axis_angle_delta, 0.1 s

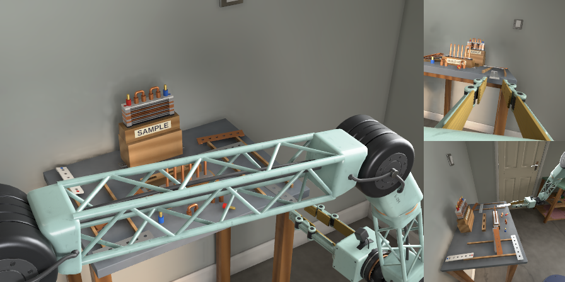R 335 -795 789, 99 12 1, 12 -99 0, 48. Base. Camera -597 18 1795, 74 -41 -53, -49 -87 -1

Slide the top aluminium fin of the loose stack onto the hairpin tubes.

position: 1.1 0.2 0.0
base: 0.0 0.0 0.0
